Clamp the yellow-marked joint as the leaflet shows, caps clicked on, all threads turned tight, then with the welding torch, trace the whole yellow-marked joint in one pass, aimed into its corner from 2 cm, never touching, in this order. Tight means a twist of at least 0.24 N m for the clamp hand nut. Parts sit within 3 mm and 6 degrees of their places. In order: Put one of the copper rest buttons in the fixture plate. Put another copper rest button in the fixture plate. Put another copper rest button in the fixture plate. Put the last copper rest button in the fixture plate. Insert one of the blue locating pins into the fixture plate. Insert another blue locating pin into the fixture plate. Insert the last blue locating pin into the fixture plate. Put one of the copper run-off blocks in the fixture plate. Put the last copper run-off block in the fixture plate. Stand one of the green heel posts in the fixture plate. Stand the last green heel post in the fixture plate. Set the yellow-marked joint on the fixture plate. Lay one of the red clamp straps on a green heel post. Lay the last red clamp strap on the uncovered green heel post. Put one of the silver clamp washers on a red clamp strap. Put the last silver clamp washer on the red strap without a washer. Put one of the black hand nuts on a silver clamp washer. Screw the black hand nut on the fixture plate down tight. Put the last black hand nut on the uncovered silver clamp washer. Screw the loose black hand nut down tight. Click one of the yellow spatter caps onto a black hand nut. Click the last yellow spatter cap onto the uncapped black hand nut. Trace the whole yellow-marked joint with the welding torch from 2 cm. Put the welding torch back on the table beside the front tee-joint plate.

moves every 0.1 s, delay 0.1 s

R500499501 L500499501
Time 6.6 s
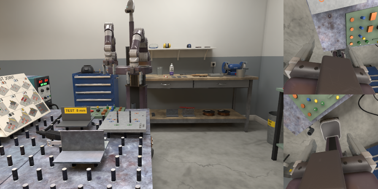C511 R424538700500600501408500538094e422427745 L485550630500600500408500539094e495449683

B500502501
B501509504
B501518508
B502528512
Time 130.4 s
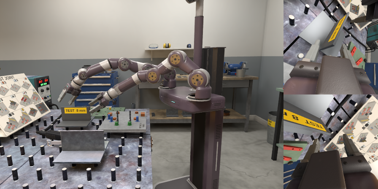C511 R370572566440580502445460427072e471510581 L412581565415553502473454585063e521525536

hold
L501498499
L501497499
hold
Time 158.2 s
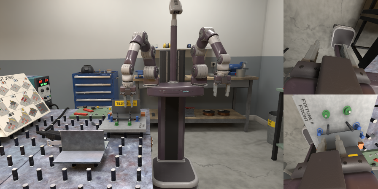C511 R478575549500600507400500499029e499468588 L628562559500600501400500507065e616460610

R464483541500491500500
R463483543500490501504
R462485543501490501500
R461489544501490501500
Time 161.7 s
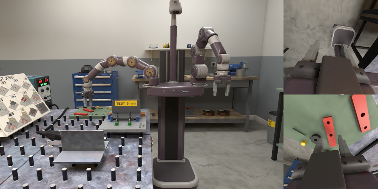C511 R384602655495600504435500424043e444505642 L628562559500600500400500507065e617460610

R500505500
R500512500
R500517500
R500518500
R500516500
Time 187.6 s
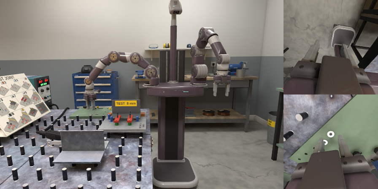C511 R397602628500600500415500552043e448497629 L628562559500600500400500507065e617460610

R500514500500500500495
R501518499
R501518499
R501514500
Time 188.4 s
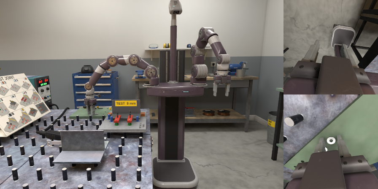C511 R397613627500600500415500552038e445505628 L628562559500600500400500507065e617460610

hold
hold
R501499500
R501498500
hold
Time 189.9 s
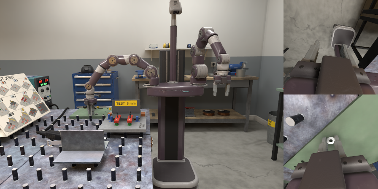C511 R397611627499600500415499552023e446504628 L628562559500600500400500507065e617460610

R518483477
R525483467
R531482459
R533482455499500499500
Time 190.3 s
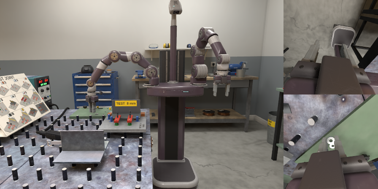C511 R403604619499600501415499552023e450495623 L628562559500600500400500507065e617460610

R534482455
R534481455
R535481455
R535481454
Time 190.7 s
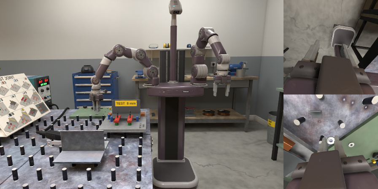C511 R417597600499600500415499552023e459485613 L628562559500600500400500507065e616460610

R535482454
R534482455
R534481455
R535481454
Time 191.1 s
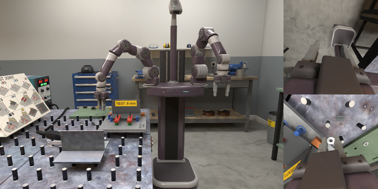C511 R430590581499600501415499552023e470478603 L628562559500600500400500507065e616460610

R535481454499500499500
R534482455
R534482455
R534485455
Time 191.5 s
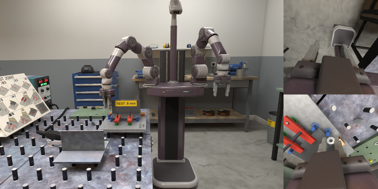C511 R444582563499600501415499552023e480474595 L628562559500600500400500507065e616460610

R532489458
R525494467
R518497476
R510499488
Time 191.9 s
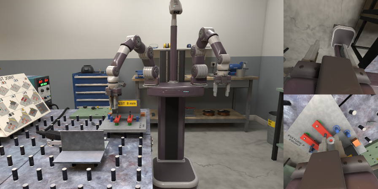C511 R456578546499600501415499552023e487474587 L628562559500600500400500507065e616460610

R503499496
hold
R500499501
hold
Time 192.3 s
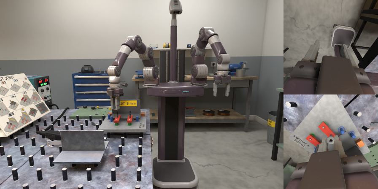C511 R459578543500600500415499552023e488474586 L628562559500600500400500507065e616460610

hold
hold
R500499502
hold
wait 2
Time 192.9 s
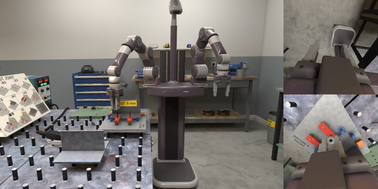C511 R459578543500600500415499552023e488474586 L628562559500600500400500507065e617460610

R505501506
R508504511
R507505509
R503504504
R501505501
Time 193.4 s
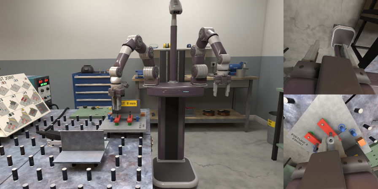C511 R461580546499600500415499552023e489474587 L628562559500600500400500507065e616460610

R500506501
R500509501
R500512501
R501514501
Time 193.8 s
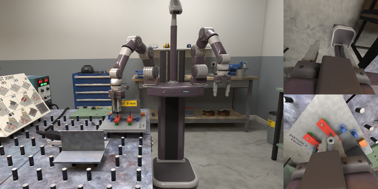C511 R461583546500600500415499552023e488475586 L628562559500600500400500507065e616460610

R501515501
R501515501
R500514501
R500510501
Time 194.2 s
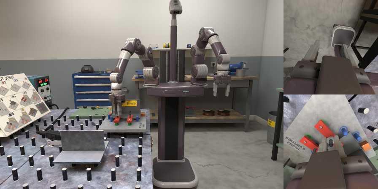C511 R461589546500600500415499552023e487479583 L628562559500600500400500507065e616460610

R500506501
R501502501
R501500501
hold
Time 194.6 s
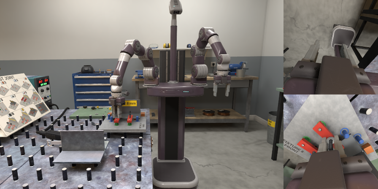C511 R461593546499600500415499552023e486481582 L628562559500600500400500507065e616460610

hold
R500500501500500499515
hold
hold
hold
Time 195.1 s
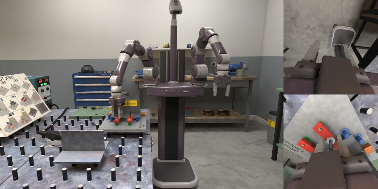C511 R461593546500600500415500552038e485481582 L628562559500600501400500507065e617460610

R501493501
R501484501
R501474501
R501468501
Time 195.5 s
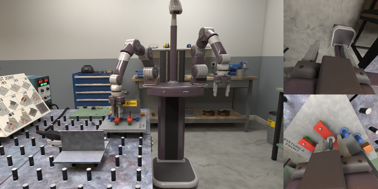C511 R461590546500600500415500552038e486480583 L628562559500600501400500507065e616460610

R499469504
R495474509
R489479518
R483483529
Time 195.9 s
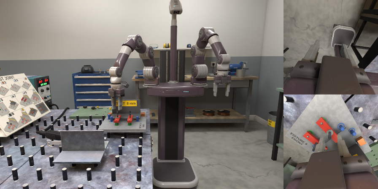C511 R460578547500600500415500552038e489473588 L628562559500600501400500507065e617460610

R477485538500500500503
R473485544
R471484547
R470484548501500501500
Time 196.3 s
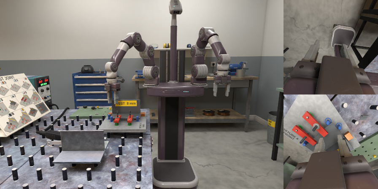C511 R451572561501600499415501552041e487467598 L628562559500600501400500507065e617460610

R470489548
R471497548
R472507546
R473519544
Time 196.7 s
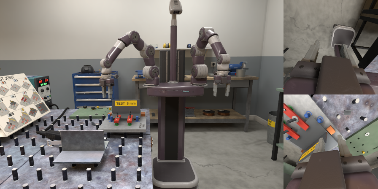C511 R439568580500600499415501552041e483464609 L628562559500600500400500507065e617460610

R474527542
R474530542
R474530542
R474531543
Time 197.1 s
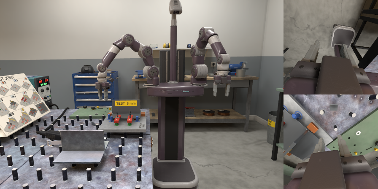C511 R428577598501600499415501552041e473470614 L628562559500600500400500507065e617460610

R474531543
R474531542
R474530541
R476529540
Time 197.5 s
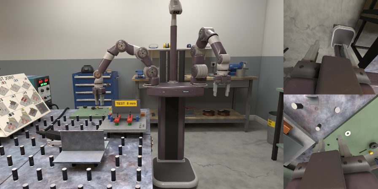C511 R417590615501600499415501552041e462480622 L628562559500600500400500507065e617460610

R480525535
R485519526
R491511516
hold
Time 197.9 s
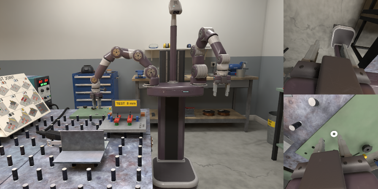C511 R409600629501600499415501552041e453490630 L628562559500600500400500507065e617460610

hold
hold
R500500500
R500501500
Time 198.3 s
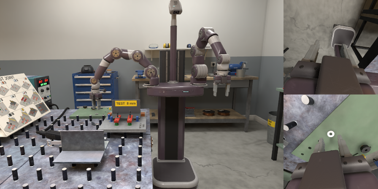C511 R408602630500600499415501552041e453491630 L628562559500600500400500507065e617460610

R500507500501500500500
R501513500501500500497
R501517500
R501518500
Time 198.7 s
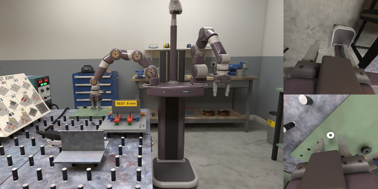C511 R408605630500600500415500552039e451493630 L628562559500600500400500507065e616460610

R501515500
R501511500
R501507500
R501505500
